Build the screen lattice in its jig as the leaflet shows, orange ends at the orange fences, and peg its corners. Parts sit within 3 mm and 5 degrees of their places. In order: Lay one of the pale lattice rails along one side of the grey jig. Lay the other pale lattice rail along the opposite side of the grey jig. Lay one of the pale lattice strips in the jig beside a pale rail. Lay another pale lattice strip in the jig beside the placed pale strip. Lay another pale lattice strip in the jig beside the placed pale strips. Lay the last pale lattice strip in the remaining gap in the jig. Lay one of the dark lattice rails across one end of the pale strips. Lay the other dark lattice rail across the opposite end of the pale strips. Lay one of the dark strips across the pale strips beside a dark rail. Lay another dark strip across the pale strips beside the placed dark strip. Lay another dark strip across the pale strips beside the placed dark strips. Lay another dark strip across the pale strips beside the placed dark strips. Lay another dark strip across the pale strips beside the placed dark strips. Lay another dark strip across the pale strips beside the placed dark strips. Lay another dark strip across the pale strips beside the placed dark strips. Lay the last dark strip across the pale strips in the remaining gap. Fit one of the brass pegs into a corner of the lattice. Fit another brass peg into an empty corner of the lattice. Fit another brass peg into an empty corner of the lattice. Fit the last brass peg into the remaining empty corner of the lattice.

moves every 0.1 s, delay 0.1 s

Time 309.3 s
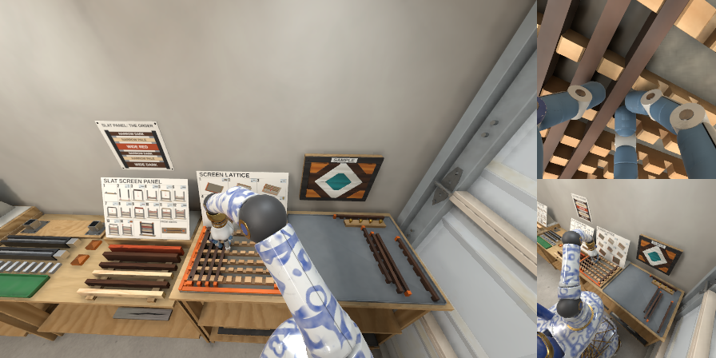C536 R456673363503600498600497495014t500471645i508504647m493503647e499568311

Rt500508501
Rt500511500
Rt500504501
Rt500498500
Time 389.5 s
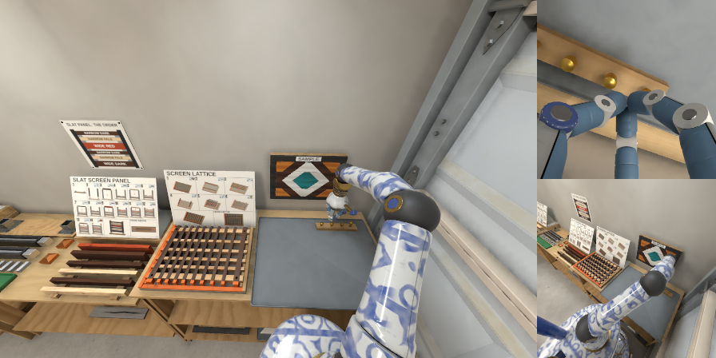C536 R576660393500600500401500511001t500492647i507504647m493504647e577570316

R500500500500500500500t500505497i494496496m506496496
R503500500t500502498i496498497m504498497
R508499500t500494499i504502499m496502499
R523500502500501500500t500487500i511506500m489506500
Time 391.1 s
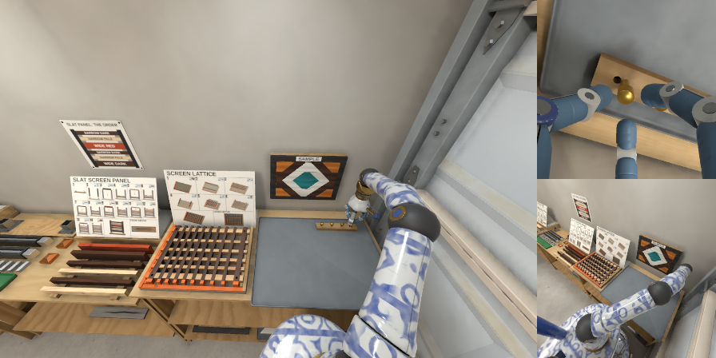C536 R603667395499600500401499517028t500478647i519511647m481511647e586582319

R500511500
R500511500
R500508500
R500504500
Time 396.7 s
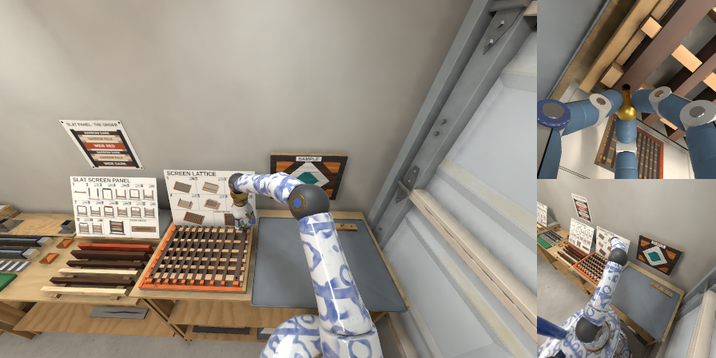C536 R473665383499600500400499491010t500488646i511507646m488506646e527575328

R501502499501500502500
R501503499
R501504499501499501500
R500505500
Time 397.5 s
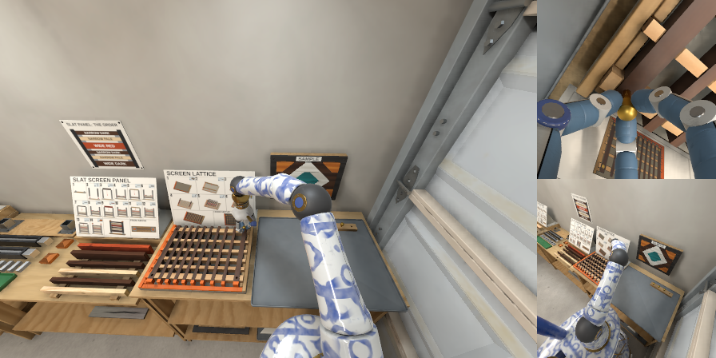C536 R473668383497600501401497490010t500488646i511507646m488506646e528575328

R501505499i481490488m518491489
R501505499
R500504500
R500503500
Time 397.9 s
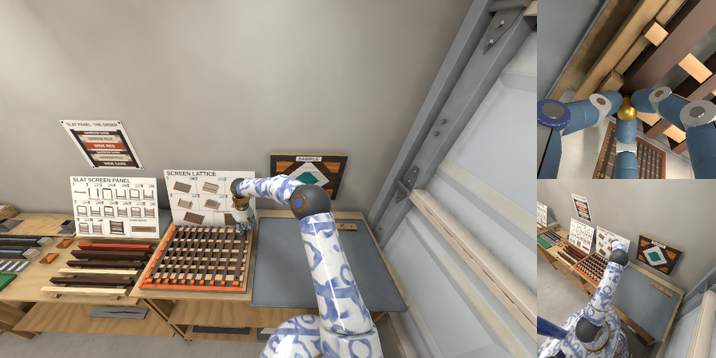C536 R473670383497600501401497490010t500488646i511507646m488507646e527576329

R500502500
hold
hold
hold
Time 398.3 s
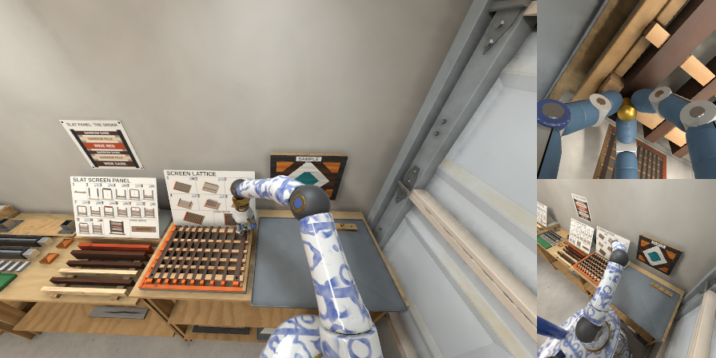C536 R473671383497600501401497490010t500488646i511507646m488507646e527576329

Rt500507497i490495495m510495495
Rt500500501i499500500m501500500
Rt500499500i501500500m499500500
Rt500499500i501501500m499501500
Rt500498499i501501499m499501499
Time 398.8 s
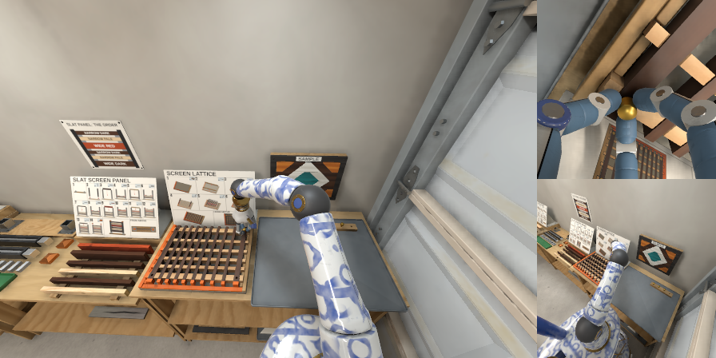C536 R473671383497600501401497490014t500486647i513508647m487507647e527576329

Rt500497499i502501499m498501499
Rt500495500i505502500m496502500
hold
Rt500497501
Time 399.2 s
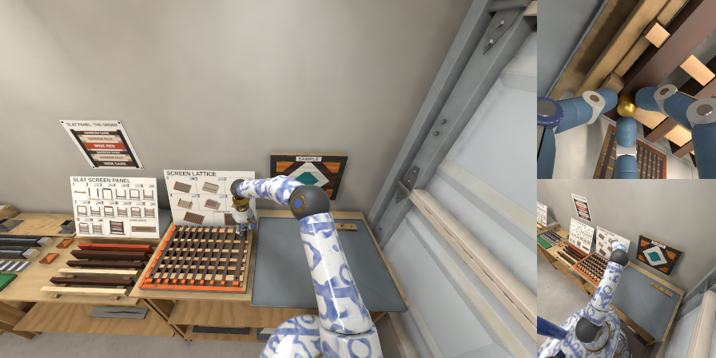C536 R473671383497600501401497490021t500482646i516509646m484509646e527576329

Ri501501500
R500499500
R500498500t500498500
Rt500499500
hold
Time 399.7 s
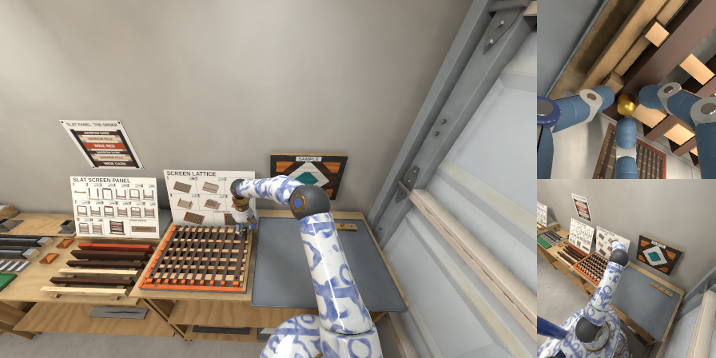C536 R473670383497600501401497490025t500480647i518510646m482510646e527576329

hold
R500496500
R500493500
R501491500
R503491499
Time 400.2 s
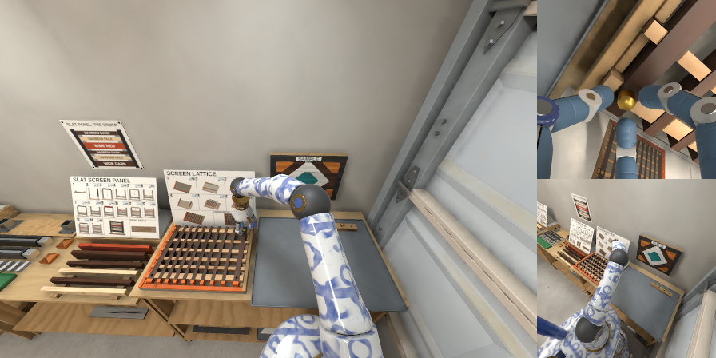C536 R473668383497600501401497490025t500479647i518510646m482510646e527575329

R512494497500501500500
R524497496
R542500495500501500500
R557500495499502500500e538483491
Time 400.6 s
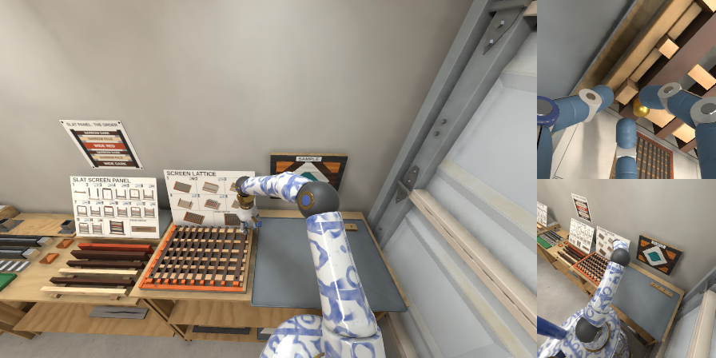C536 R480666382497600502400497491025t500479647i518510646m482510646e531571327

R566500497499503500500e542485490
R568500501e540488489
R569500504499502499500e537492489
R569499506499502499500e535496491
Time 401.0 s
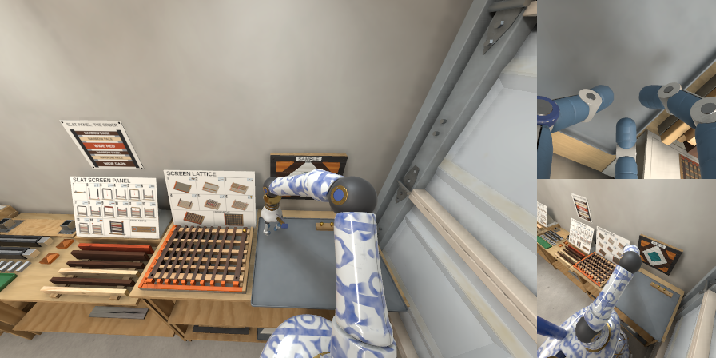C536 R507667381497600502400497494025t500479647i518510646m482510646e548565322

R569500508499502499500
R568500510499502499500
R568501512499502499500
R568500513500503499500
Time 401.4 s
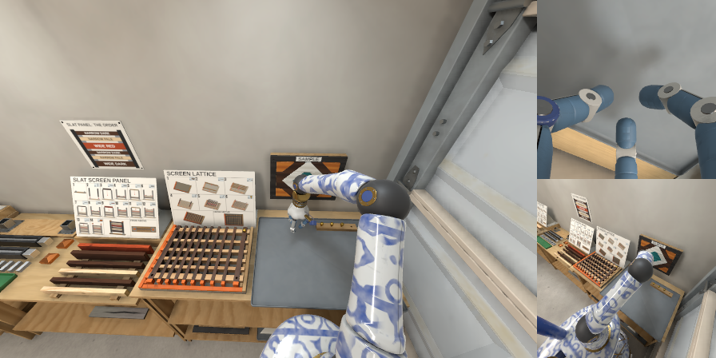C536 R536667385498600501400498497025t500479647i518510646m482510646e562564319

R568500513500503499500
R567500514500502499500
R568501513500502499500
R567501512500502499500
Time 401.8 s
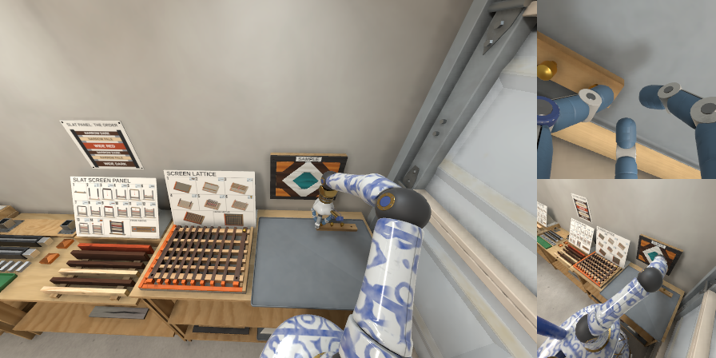C536 R569667392498600500400498501025t500479647i518510646m482510646e576571318

R562503510500502499500
R552506508500502499500
R536507505
R519506502
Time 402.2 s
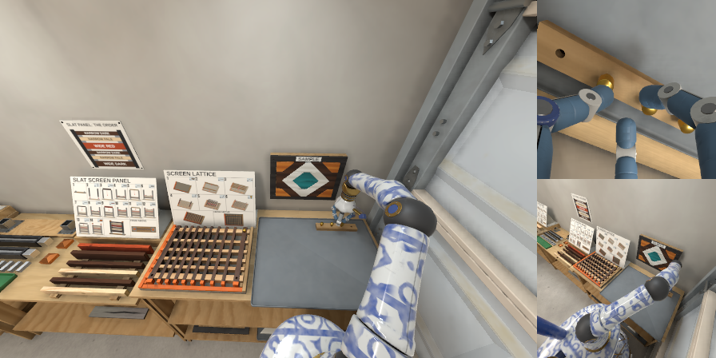C536 R591669395498600500400498503025t500479647i518510646m482510646e583580319

R507503501
Re503503499
hold
hold
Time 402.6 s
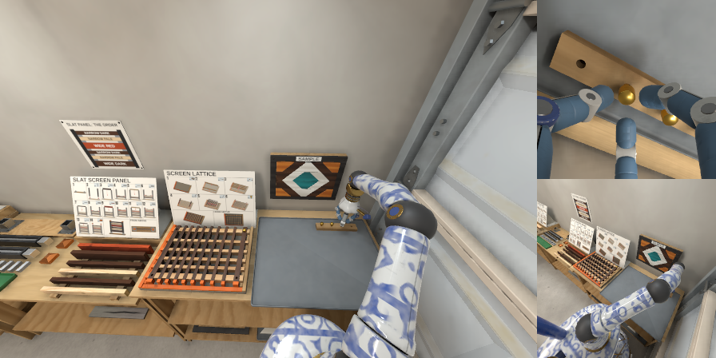C536 R593670396499600500400499503025t500479647i518510646m482510646e584580319

R499501500
R500505500
R500508500
R500510500
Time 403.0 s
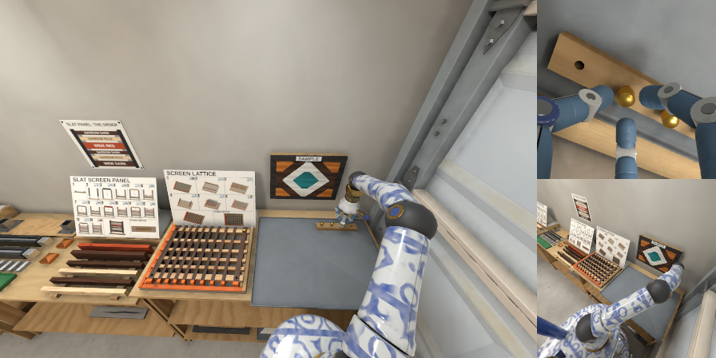C536 R593671396499600500400499503025t500479647i518510646m482510646e585581319

R500509499
R500506499
R500503500
hold
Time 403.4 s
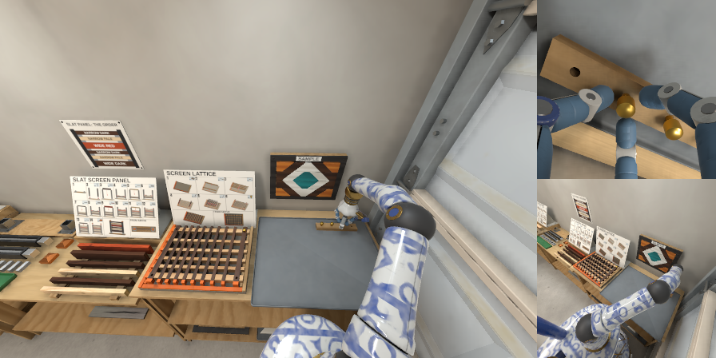C536 R593674396499600500400499503025t500479647i518510646m482510646e585582320

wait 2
Rt500505500i496498500m504498500
hold
Rt500505500i496498500m504498500
Rt500505500i496498500m504498500
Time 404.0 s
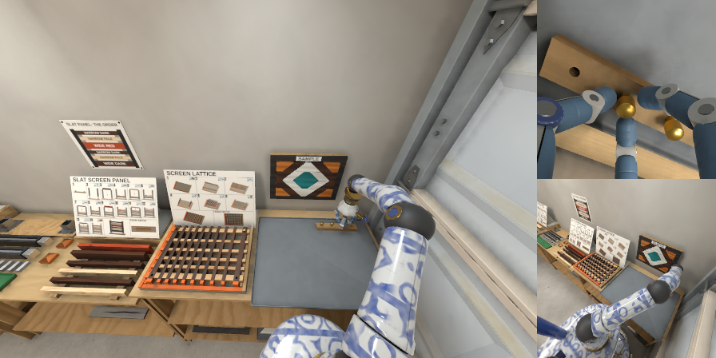C536 R592675396499600500400499503018t500484647i515509646m485508647e585583320

Rt500505500i496498500m504498500
Rt500503500i496497500m505498500
Rt500503498i496497497m505497497
Rt500509495i489493493m512493493
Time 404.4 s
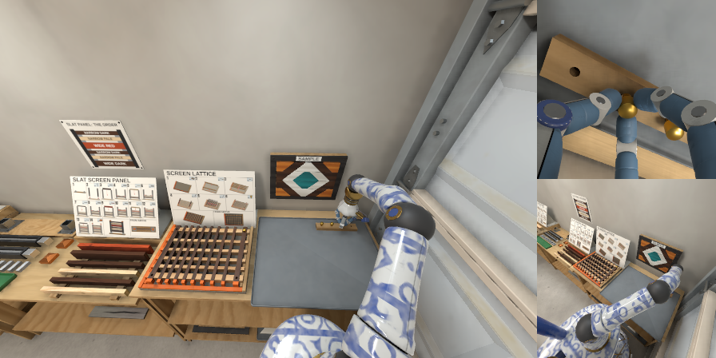C536 R593674396499600500400499503013t500487647i513508647m487508648e585583320

Rt500515492i482490488m518489488
Rt500515492m518489488
hold
Ri483490489
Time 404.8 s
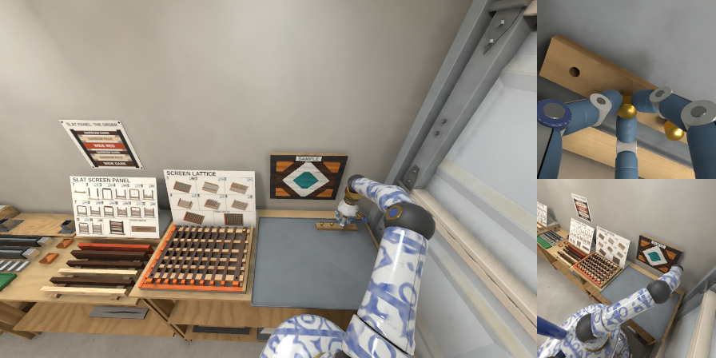C536 R593675396499600500400499503010t500488646i512507646m488507646e585583320

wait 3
R500499500
R500496500
R500493500
R497484498
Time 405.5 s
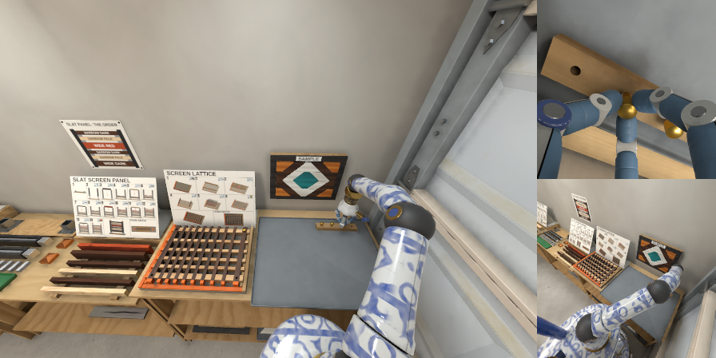C536 R593673396499600500400499503010t500488646i512507646m489507646e585582320

R492471495
R481466489
R466471482
R453482475
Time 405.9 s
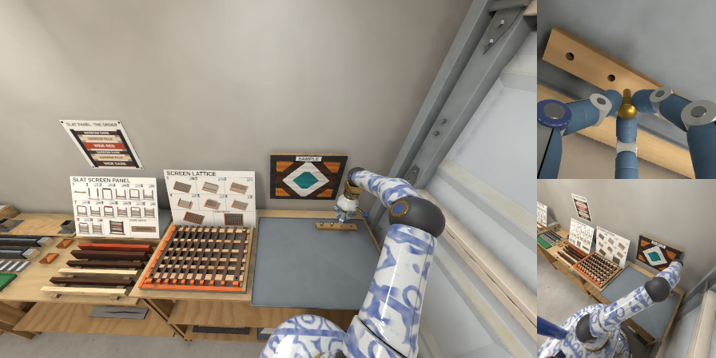C536 R587663393500600501400500503010t500488646i511507646m489507646e583575316

R444491470
R441498468499501501500
R439500467
R439500468e479478487
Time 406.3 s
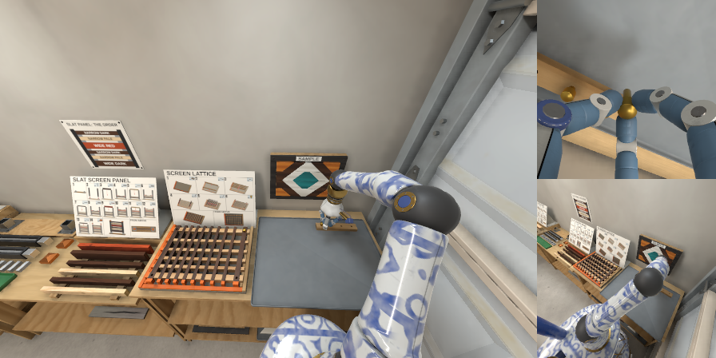C536 R564659380500600501400500504010t500488646i511507646m489507646e575560309

R439499468e478481489
R439499468e476483490
R439500468
R438500467
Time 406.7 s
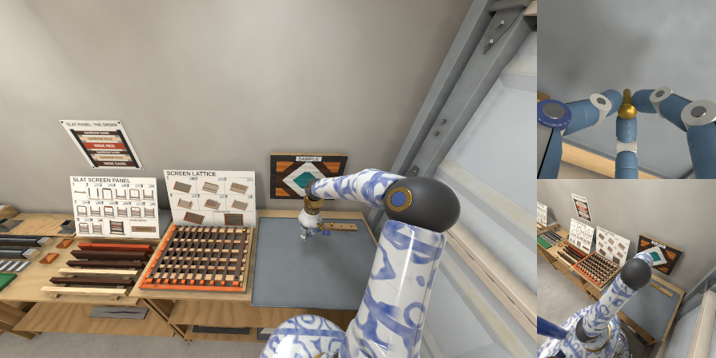C536 R539659366500600500400500504010t500488646i511507646m489507646e565552304

R439500467
R440500468
R440500469
R440500468
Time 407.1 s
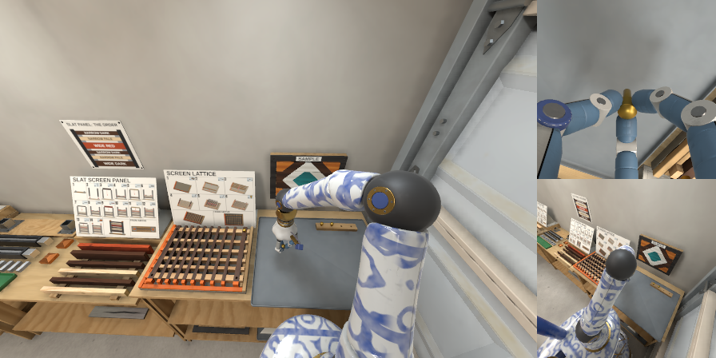C536 R510659351500600500400500504010t500488646i511507646m489507646e549546301

R441499468
R441500469
R440501468
R447505472
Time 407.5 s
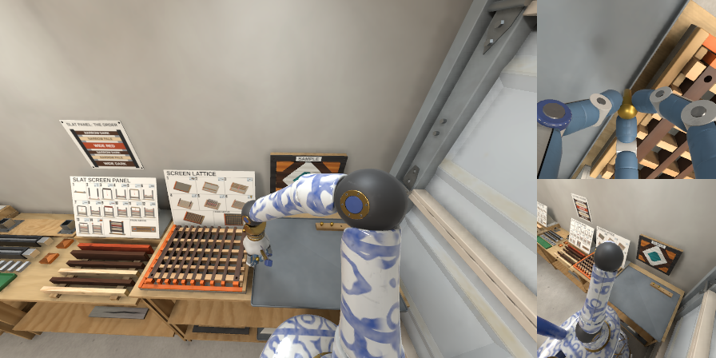C536 R488660339500600500400500504010t500488646i511507646m488507646e540545300

R457510477
R471512485
R485510492
R494506497
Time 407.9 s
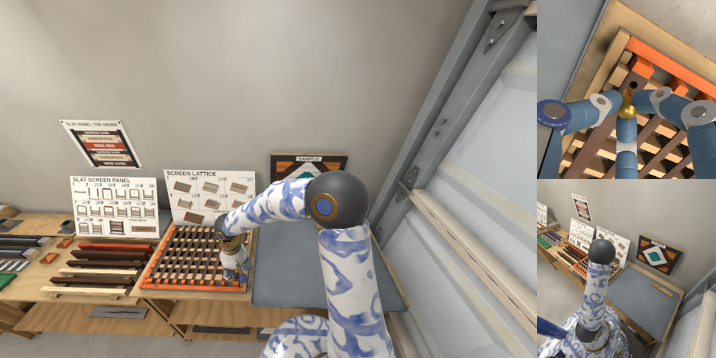C536 R472664330500600499400500504010t500488646i511507646m488507646e529548303

hold
hold
hold
R501500500
R501501500501500500500
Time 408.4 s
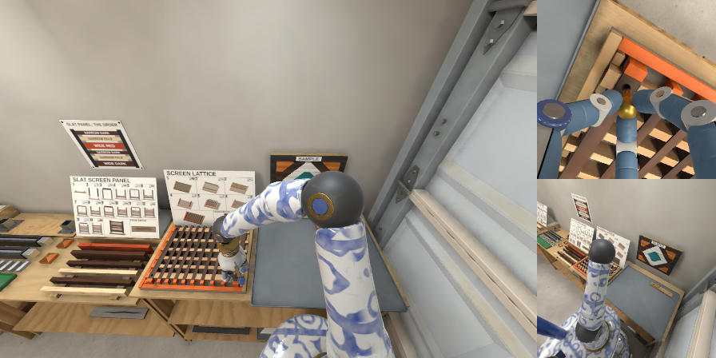C536 R471665330499600499400499504010t500488646i511507646m488507646e528549304

R501502500502500500500i484489489
R500504500
R500505500
R500505500
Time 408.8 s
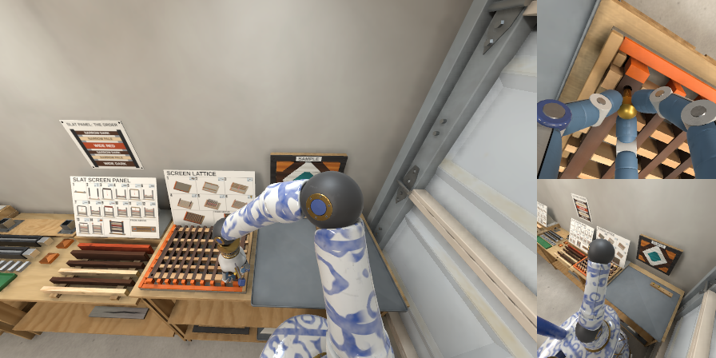C536 R471666330499600501400499504010t500488646i512507646m489507646e528549304

R501504500
R501505500
R500505500
R500505500
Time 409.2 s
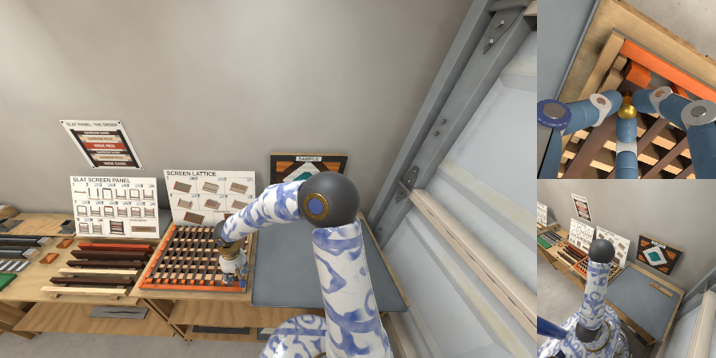C536 R472668330499600501400499504010t500488646i512507646m489507646e527550305

R500504500
R500504500
R500504500
R500503500
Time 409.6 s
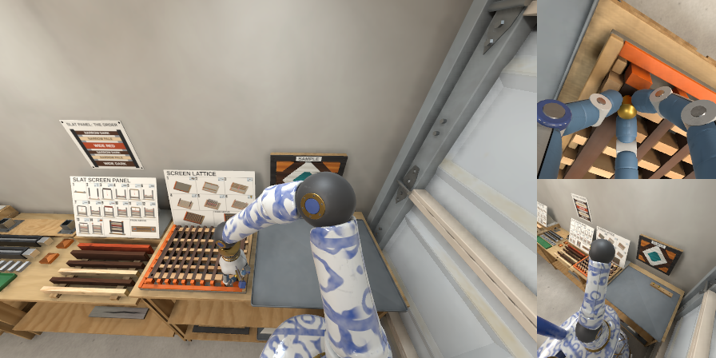C536 R472670330499600501400499504010t500488646i512507646m489507646e526551306

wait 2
Rt500511494i488492493m513491492
Rt500504498i496497498m505497498
Rt500499500i501500500m499500500
Rt500499500i501501500m499501500
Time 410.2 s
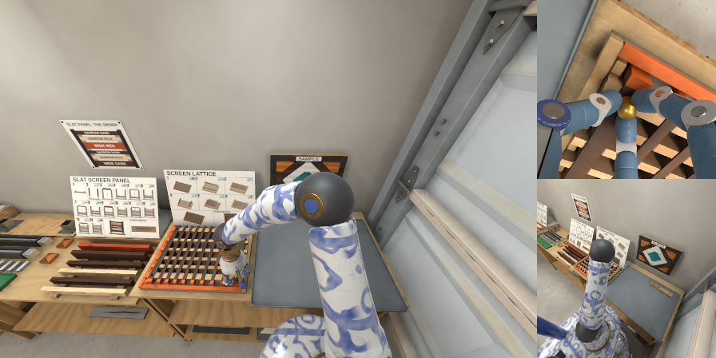C536 R472671330499600501400499504011t500487646i512507646m488507646e526551307

Rt500498500i501501500m499501500
Rt500498500i502501500m498501500
Rt500494500i504502500m496502500
Rt500494500i504502500m496502500
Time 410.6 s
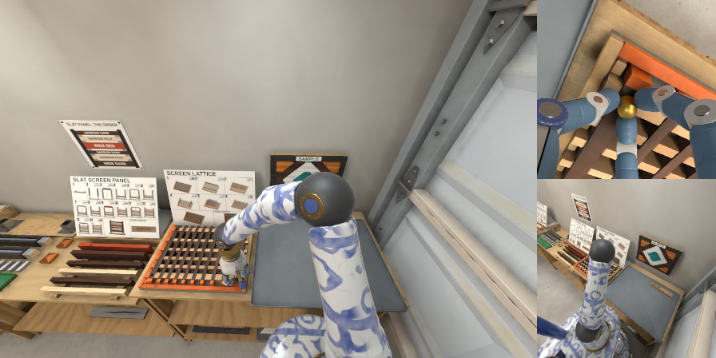C536 R472671330499600501400499504016t500485647i514508646m486508647e526551306

Rt500496500i502501500
hold
Ri501500500
R500499500
R500498500
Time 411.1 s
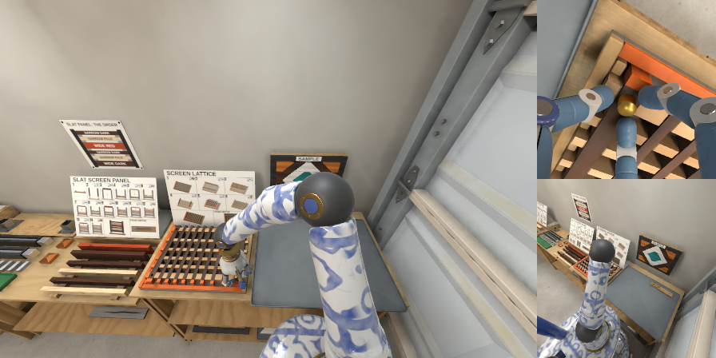C536 R472671330499600501400499504025t500479646i518510646m483510647e526551306

hold
hold
hold
R500496500
R500493500
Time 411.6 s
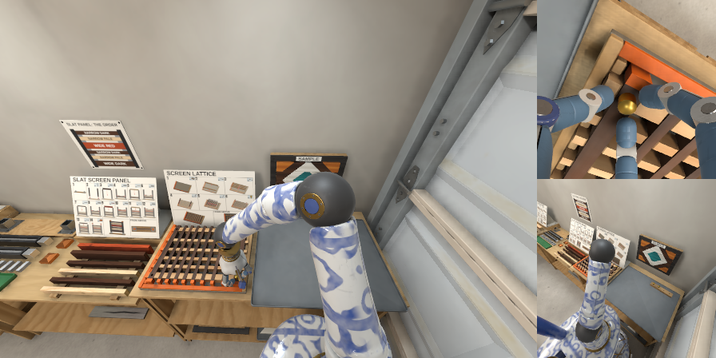C536 R472670330499600501400499504025t500479647i518510646m483510647e526551306

R501491500
R503492500
R514495503
R527498509e519495498
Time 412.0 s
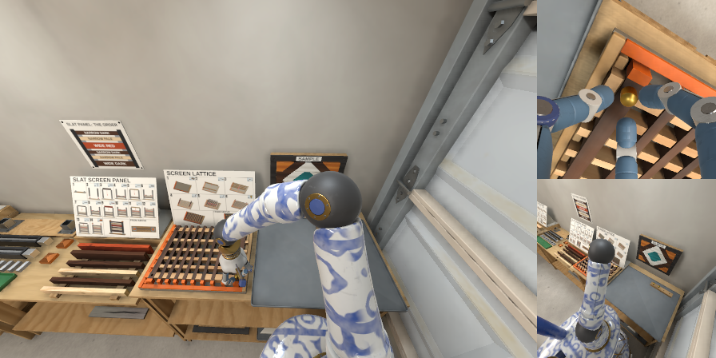C536 R473667330499600501400499504025t500479647i518510646m483510647e527549305

R544499517e528494498
R557500523
R564500529
R564500532
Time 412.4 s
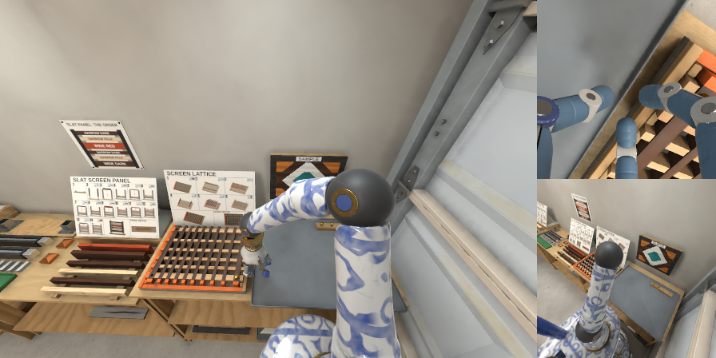C536 R495667340499600501400499504025t500479647i518510646m483510647e542547303

R563500535
R562500537
R561500539
R560500540500500499500
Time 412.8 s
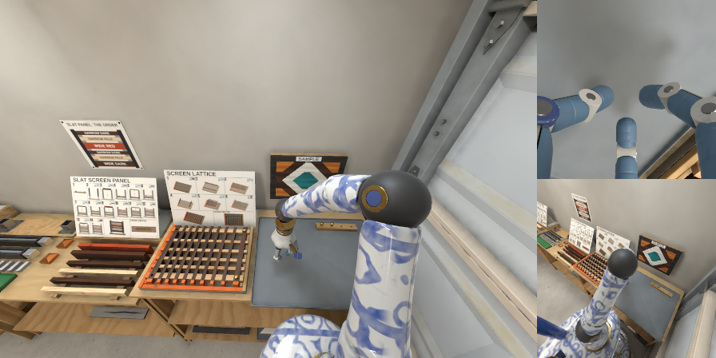C536 R522667355498600501400498504025t500479647i518510646m483510647e555549304

R558500541
R559500542500500499500e531521513
R558500542
R559500542
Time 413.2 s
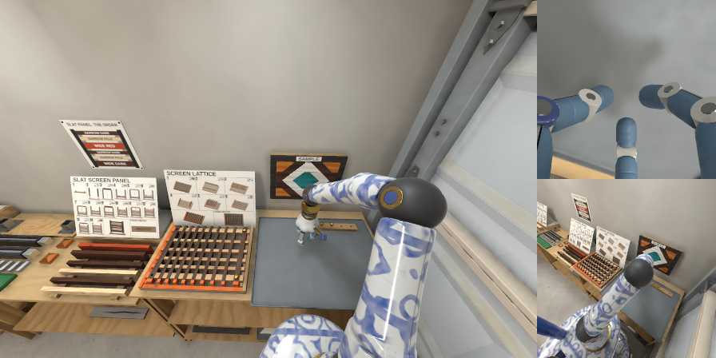C536 R546667373499600500400499504025t500479647i518510646m483510647e569558309

R559500541
R558501540
R554504537500500499500
R547506532
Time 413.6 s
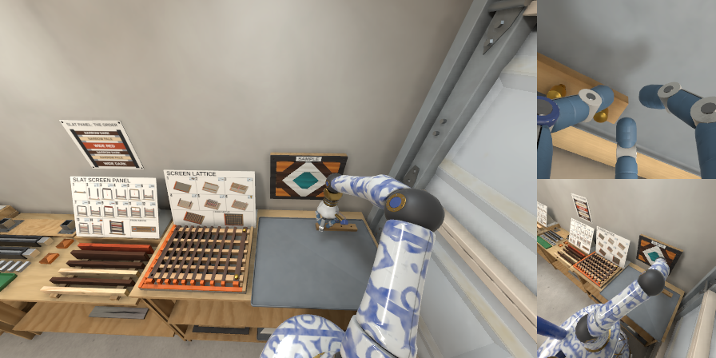C536 R571667390498600499400498504025t500479647i518510646m483510647e578570316

R531507522
R517506512
R505503505
hold
